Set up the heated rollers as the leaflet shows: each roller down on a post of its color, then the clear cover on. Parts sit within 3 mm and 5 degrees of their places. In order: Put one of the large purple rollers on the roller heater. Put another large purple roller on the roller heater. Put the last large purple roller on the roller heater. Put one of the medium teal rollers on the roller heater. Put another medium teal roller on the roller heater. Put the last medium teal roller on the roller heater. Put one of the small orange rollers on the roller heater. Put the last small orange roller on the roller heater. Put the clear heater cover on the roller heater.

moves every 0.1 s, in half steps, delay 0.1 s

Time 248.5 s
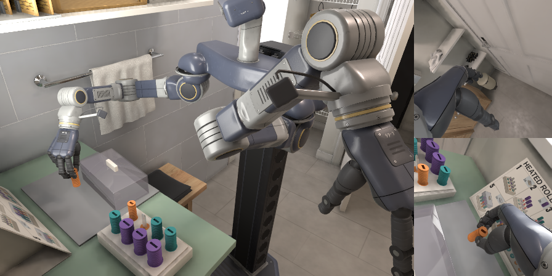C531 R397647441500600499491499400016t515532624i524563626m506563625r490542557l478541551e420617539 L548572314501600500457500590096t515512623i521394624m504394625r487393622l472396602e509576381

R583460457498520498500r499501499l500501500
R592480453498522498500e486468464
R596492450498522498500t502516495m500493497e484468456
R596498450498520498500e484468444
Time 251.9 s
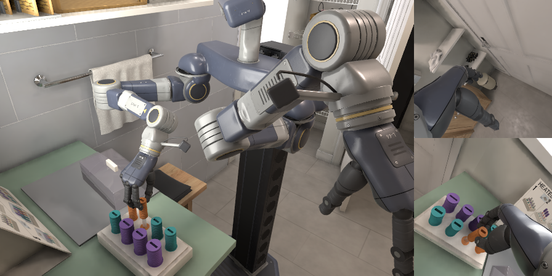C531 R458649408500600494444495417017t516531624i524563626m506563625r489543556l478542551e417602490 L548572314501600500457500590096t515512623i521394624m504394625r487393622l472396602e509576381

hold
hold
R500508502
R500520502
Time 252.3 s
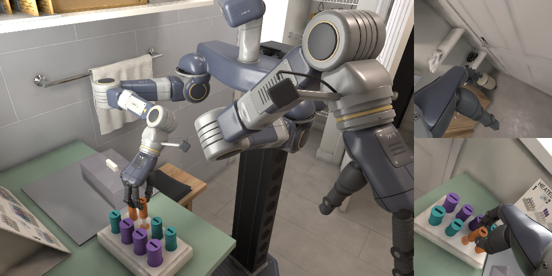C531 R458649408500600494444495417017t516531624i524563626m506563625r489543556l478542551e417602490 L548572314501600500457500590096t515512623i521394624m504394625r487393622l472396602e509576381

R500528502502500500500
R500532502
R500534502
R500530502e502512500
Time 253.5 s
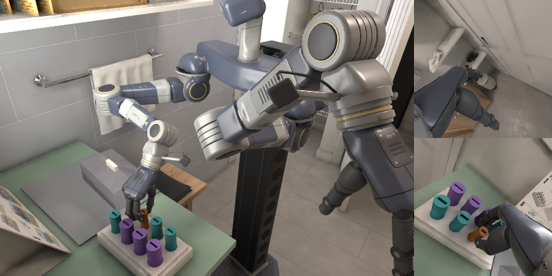C531 R458660408500600495444496417022t515528624i524566626m506565624r489543556l478542551e418608490 L548572314501600500457500590096t515512623i521394624m504394625r487393622l472396602e509576382

Rm500504501
Rm500505501
hold
Rm500505501
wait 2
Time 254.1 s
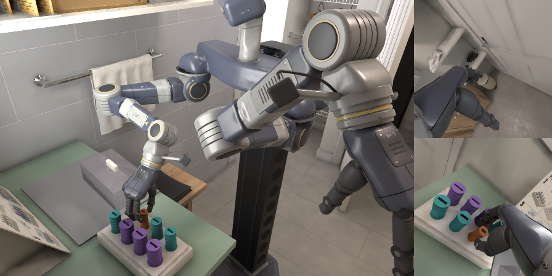C531 R458660408500600495444496417027t515526624i524568626m506567624r489543556l478542551e418608490 L548572314501600500457500590096t515512623i521394624m504394625r487393622l472396602e509576382

Rm501505501
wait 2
R500474500m500505501
R498448502m500506501
R488438521i500501500m500503501r500500501e491464523
R474440542500502500500t500501500i500498500m500496500r501497510l501497509
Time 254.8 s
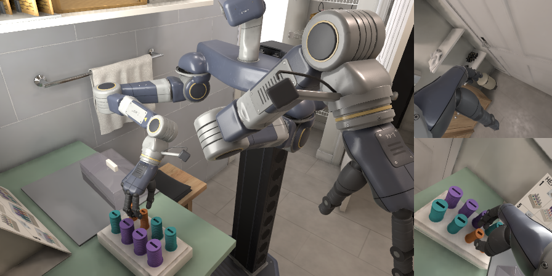C531 R458654408500600495444496417030t515526624i524568626m507572625r489543556l478542551e417605490 L548572313501600500457500590096t515512623i521394624m504394625r487393622l472396602e509576381

R460456562502506500500
R449476577502508500500m500499500r500499508l501498507e487492589
R445490584502508500500t500507499i499496499m500498499r500501501l500500501e490496606
R445496584504508499500t500501500i500500499m500498500r500500501l501500500e499504607
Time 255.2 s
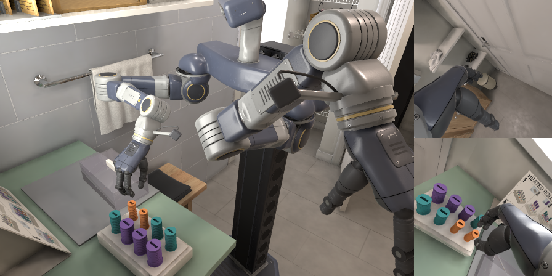C531 R449645421500600496441496419026t515527624i524567626m507569625r490540565l479539559e414600505 L549572314501600500457500590096t515512623i521394624m504394625r487393622l472396602e509576381

R445500584504508501500t500499500i500501500l501500500e507510609
R446500581502508502500l500500501e518510613
R446500581502508500500e527506613
R445500584504508499500
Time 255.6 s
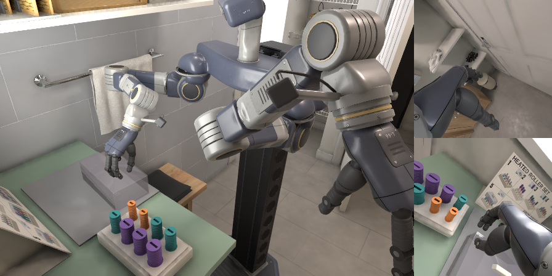C531 R437645439500600497436498423025t515527624i524567625m507567625r490540566l479539560e416602530 L548572314501600500457500590096t515512623i521394624m504394625r487393622l472396602e509576381

R445502584504508499500
R448508579502506500500
R454516569502506502500e552518579
R463522555e545514558
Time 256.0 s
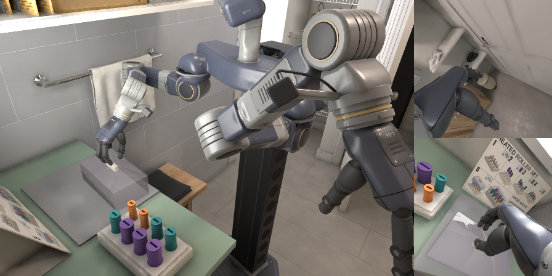C531 R425646457500600499432500427025t515527624i524567626m507567625r490540566l479539560e427606554 L548572314501600500457500590096t515512623i521394624m504394625r487393622l472396602e509576381

R479522533
R493520514500502500500
R499510504
hold
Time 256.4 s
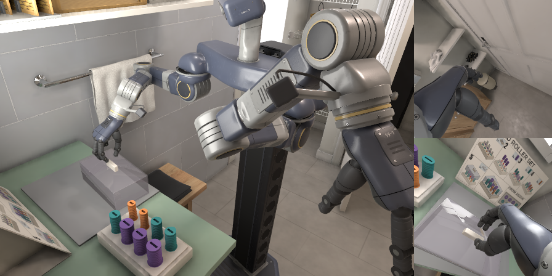C531 R419651465500600500431500428025t515527624i524567626m507567625r490540566l479539560e434609563 L548572314501600500457500590096t515512623i521394624m504394625r487393622l472396602e509576381

hold
hold
hold
R502514502
R502528500
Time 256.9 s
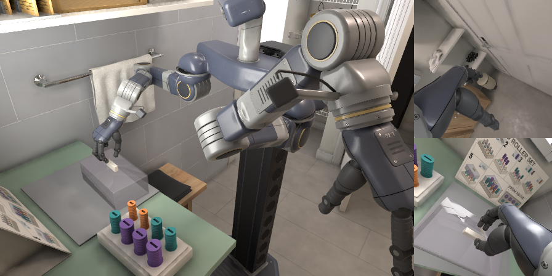C531 R419651465500600500430500428025t515527624i524567626m507567625r490540566l479539560e434609563 L548572314501600500457500590096t515512623i521394624m504394625r487393622l472396602e509576381

R502532500
R502530502t500504500i500495500m500496500
R502522502m500495500
R502514502t500504500i500494500m500495500
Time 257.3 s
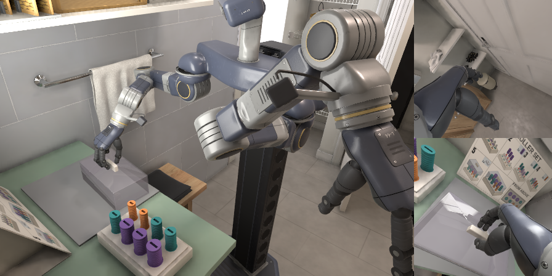C531 R419658465500600500430500428021t515529624i524565626m507565625r490540566l479539560e435614563 L548572314501600500457500590096t515512623i521394624m504394625r487393622l472396602e509576381

Rt500504500i500494500m500495500
Rm500495500
Rt500504500i500499500
Rt500505498i499495498m499496498l500500499
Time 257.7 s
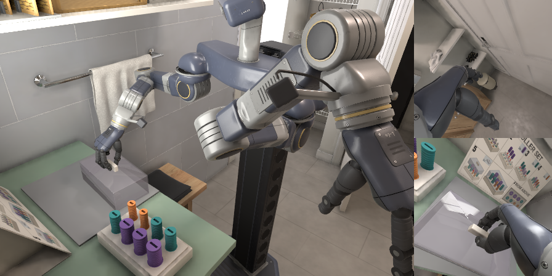C531 R419659465500600500430500428012t515533624i524560626m507560626r490540566l479539560e435615563 L548572314501600500457500590096t515512623i521394624m504394625r487393622l472396602e509576381

Rt502519493i498488496m499491495r500500498l500500497
Rt504529487i497483493m499485492r500500497l501500497
Rt504529487
Rt503529487i497484493r500500497l501501497
Rt503528488i497485494r500500497
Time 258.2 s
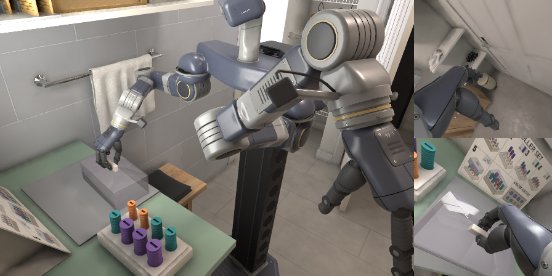C531 R419660465500600500430500428008t515535624i524558625m507558625r490540564l479539557e436615563 L548572314501600500457500590096t515512623i521394624m504394625r487393622l472396602e509576381

Rt503526489i497486494m498488494r500500497
Rt502523491i497488495m498489495r500500497l500500498
R504498499t502520492i497489496m499491496l500500498
Rt502518493i497490496m500492496r500501497l500500498
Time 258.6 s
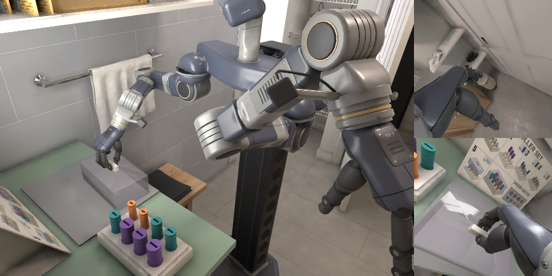C531 R419660465500600500430500428008t515534624i525557625m506558625r491540560l479540554e436615563 L548572314501600500457500590096t515512623i521394624m504394625r487393622l472396602e509576382

Rt502517494i497491497m500492497l500501498
Rt502516495
Rr499501499
R502490502t502517494r499501499l500501499
R502474502t502516495i499491497m499493497e493480497
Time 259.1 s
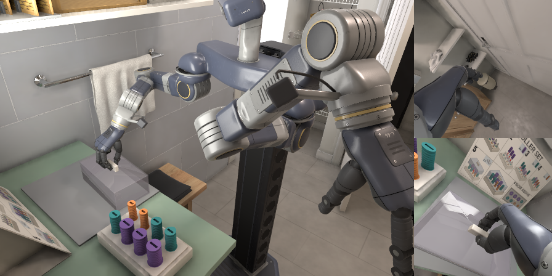C531 R419659465500600500430500428009t515534624i523558626m507558625r490541557l479541552e435615563 L548572314501600500457500590096t515512623i521394624m504394625r487393622l472396602e509576382

R502448500t502515495r500501499e488464492
R502418500e486450491
R502400502500498500500t501514495i499492497m499494497r500502499e487438495
R502392502
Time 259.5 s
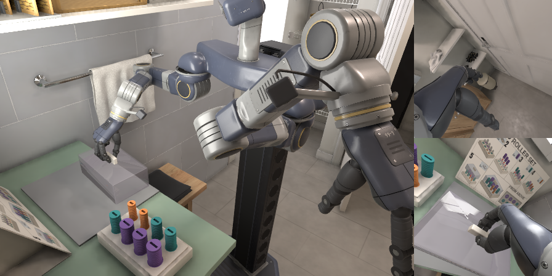C531 R419649465500600500430500428009t515534624i524558626m506558625r490542556l478542551e434608563 L548572314501600500457500590096t515512623i521394624m504394625r487393622l472396602e509576382

R510396490500498502500
R519408473498496502500
R532436450t502517494i498492497m500492496e465440442
R547468424500498502500t503518494i498491497e445456410
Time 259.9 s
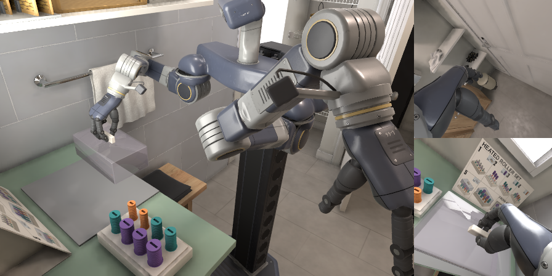C531 R421627462498600500432499427009t514534624i524557625m506558625r490543556l478542551e430595558 L548572314501600500457500590096t515512623i521394624m504394625r487393622l472396602e510576381

R556490410500498502500e435492373
R557498406498498502500e443512361
R558498408498498502500e462500363
R560496409498498502500
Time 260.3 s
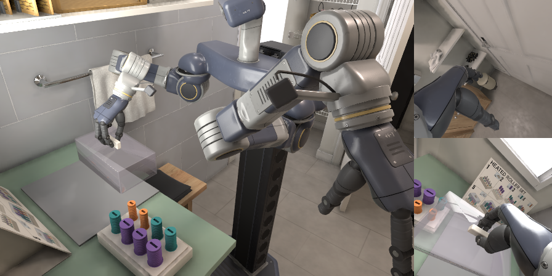C531 R432623443497600499433498426009t515534624i524558626m506558625r490543556l478542551e418591533 L548572314501600500457500590096t515512623i521394624m504394625r487393622l472396602e509576382

R560496409498496502500t502516495
R560498409498496502500
R558498410498498502500t501515495i498491497m499493497e518476386
R558498410497498503500i498492497e527488388
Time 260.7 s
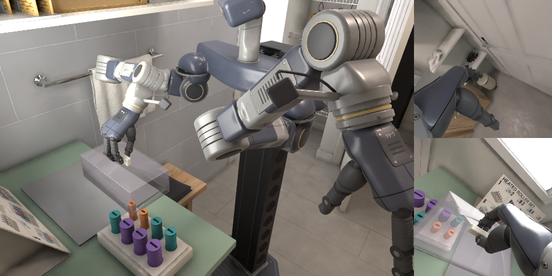C531 R444623423496600499435496424009t515534624i524558626m506558625r490543556l478542551e416587505 L548572314501600500457500590096t515512623i521394624m504394625r487393622l472396602e509576382

R557502412497496503500t502514495m500494497e532504393
R555512416498496502500e536508402
R546534437498498502500e533512425
R532562468498498502500e517526457
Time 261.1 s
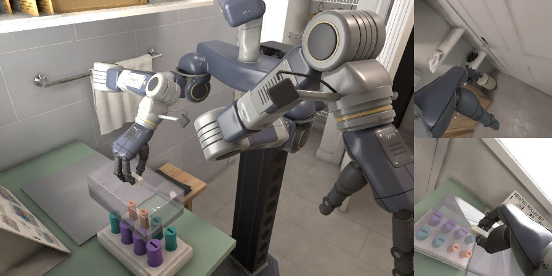C531 R456625402494600498436495423009t515534624i523558626m507558625r490543556l478542551e423585481 L548572313501600500457500590096t515512623i521394624m504394625r487393622l472396602e509576382

R519576494t502517495i499491497m499493497e500538484
R511574506498498500500t502517494e496542493
R508558507m499492497e497530497
R505534505t502516494
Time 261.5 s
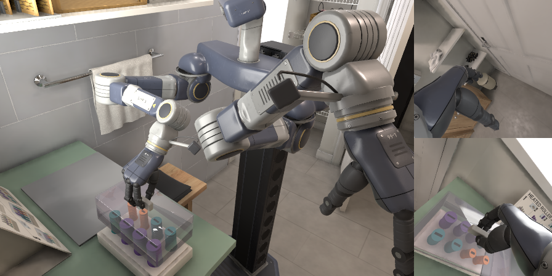C531 R462640398493600498437494422009t515534624i524558626m506558625r490543556l478542551e425592474 L548572313501600500457500590096t515512623i521394624m504394625r487393622l472396602e509576382

R505516503t502515495m500493497
Rt501514496i498492497
R501498504t501513496m500494497
Ri498493497
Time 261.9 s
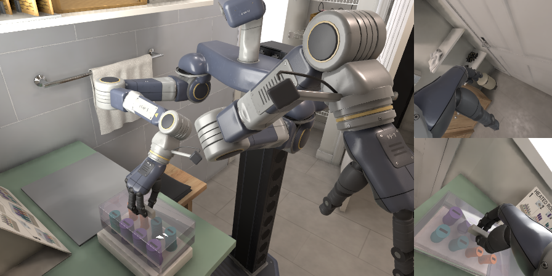C531 R462645398493600498438493422009t515534624i524558626m507558626r490543556l478542551e425595474 L549572313501600500457500590096t515512623i521394624m504394625r487393622l472396602e509576381

Rt502512496m499495497
Ri499494498
Rt502513496i499493498
R499498504t502517494i498491497m499492497
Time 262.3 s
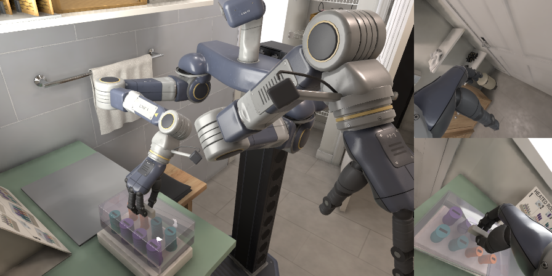C531 R462645398493600498438493422009t515534624i524558625m506559625r490543556l478542551e425595474 L548572313501600500457500590096t515512623i521394624m504394625r487393622l472396602e509576381

R497498505t502518493i498490496m500492496
Ri498489496m500491496
Rt502518494
hold
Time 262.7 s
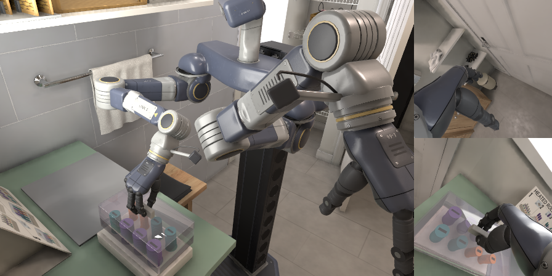C531 R462645398493600498437493422009t515534624i524558626m507558625r490543556l478542551e425595474 L548572313501600500457500590096t515512623i521394624m504394625r487393622l472396602e509576381

R501498504498500500500
R505500505495504503500
R507502505493508504500t502516495i498491497m499492497
R507504505t502515495i498492497m499493497
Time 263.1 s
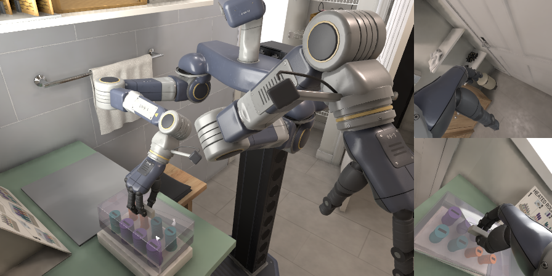C531 R462646398492600496437491423009t515534624i524557626m507558625r490543556l478542551e425595474 L548572313501600500457500590096t515512623i521394624m504394625r487393622l472396602e509576382

R505508505498502500500t502514495
R501508504t502513496i499493497m499494497
R497506503t502512497i499493498
R490502500t502513496
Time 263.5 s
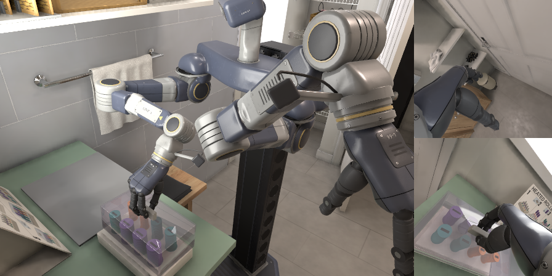C531 R463648398491599494435489425009t515534624i524558626m506558625r490543556l478542551e425596473 L548572313501600500457500590096t515512623i521394624m504394625r487393622l472396602e509576382

R487498499t502515495i498492497
R485496499t502513496
R486498501t502512497i498493498m500495498
R490500500500500498500t502511497
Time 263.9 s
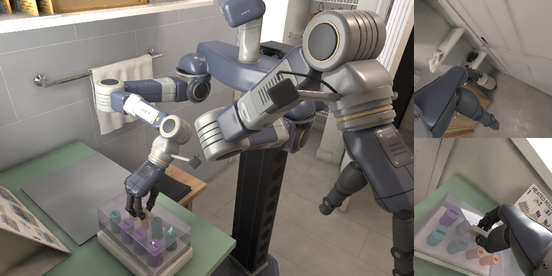C531 R460648398491599494435489425009t515534624i524558626m506559625r490543556l478542551e424597474 L548572313501600500457500590096t515512623i521394624m504394625r487393622l472396602e509576382

R494502499501500496500t502512496
R496504501503500495500t502510497i499494498
R496506501503500493500t502508498i500495498m500496498e495500507
R496506501503500493500t501506498r500500501l500500501
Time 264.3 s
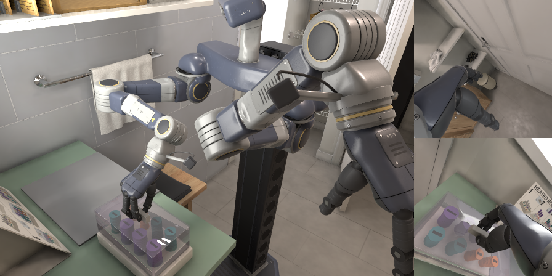C531 R459649397493600495435492425010t515534624i523558626m506559626r490543556l478542551e424598476 L548572313501600500457500590096t515512623i521394624m504394625r487393622l472396602e509576382

R500504502501500496500i499496498m500497498r500499502l500499501
R503504503502500498500m499497499l501499502
R503502503t501509498i499495499m499496499
Rt502513496i499492498m499494498
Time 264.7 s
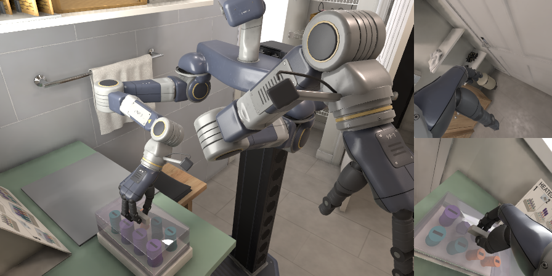C531 R458651397497600497434496425010t515533624i524558626m507559626r490542557l478541552e423598476 L548572313501600500457500590096t515512623i521394624m504394625r487393622l472396602e509576382

Rt503519493i498489496m500490495r500500499l500500499
Rt503517494i498490496m500491496
Rt502514496i498492497m500493497r500501498l500501499
R500502502t502510497i499494498m499495498r500501499
Rt501503499i500498499m500498499r500500501l500500501
R501500504t500499500i500501500m500501500r500499501l500499501
Rt500498500i500502500m500502500
Rt500497500i500503500m500503500
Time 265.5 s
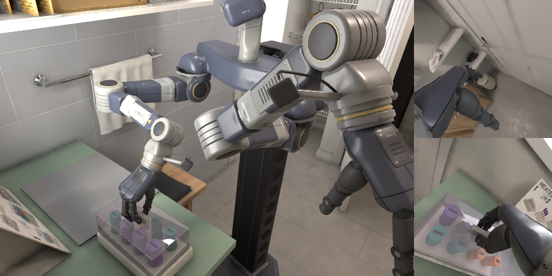C531 R459651397497600497434496425012t515533624i524559626m507560626r490542558l478541552e423598476 L548572314501600500457500590096t515512623i521394624m504394625r487393622l472396602e509576382

Rt500496500i500504500m500504500
Rt500488500i499513500m500512500r500500502l501499502
Rt500486500l501499504
Rt501486500r500499506l500499503
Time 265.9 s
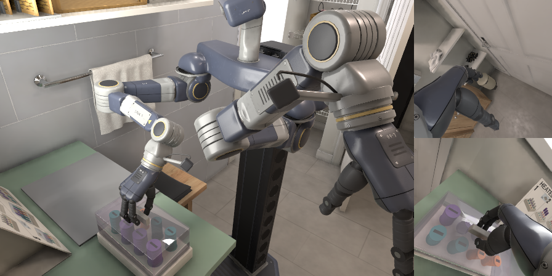C531 R459651397497600497434496425027t515526624i524568626m507568626r490542559l478540553e423598476 L548572313501600500457500590096t515512623i521394624m504394625r487393622l472396602e509576381

Rt501490500
Rr500500503l500500502
Rt500497500i500499499m500500499r500500502
R500498502t500499500r500500502
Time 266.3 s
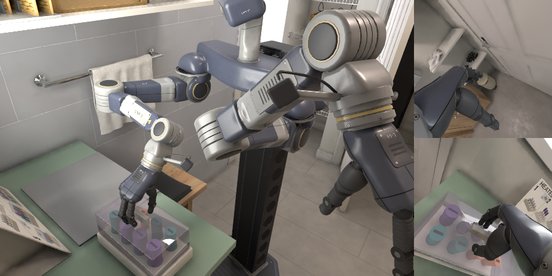C531 R459651397497600497434496425044t515514624i523573626m507573626r490541564l478539557e423598476 L548572313501600500457500590096t515512623i521394624m504394625r487393622l472396602e509576381

Rt500501500l500500502
R500494502t500503500r500499501
R500474502t500507500
R501448504l501500501
R503426514502498498500e498462511
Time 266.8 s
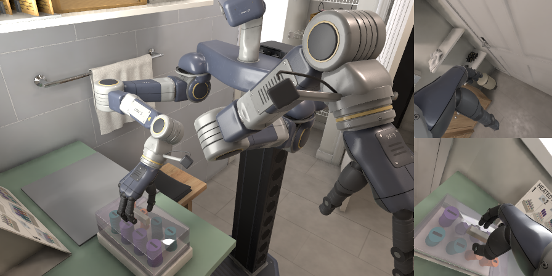C531 R459647397497600497434496425039t515518624i523572625m507573625r490540566l478539559e423598476 L548572313501600500457500590096t515512623i521394624m504394625r487393622l472396602e509576381

R506412525502496498500e498454517
R509414543503496497500e493458526
R512426557503496497500
R510444555503496497500
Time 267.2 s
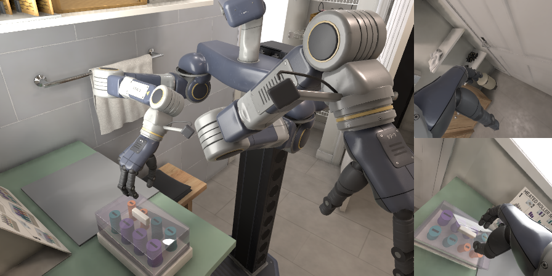C531 R460629404499600499436498423037t515521624i523572625m507573625r490540566l479539560e423588480 L549572313501600500457500590096t515512623i521394624m504394625r487393622l472396602e509576381

R507464543
R503482524
hold
hold
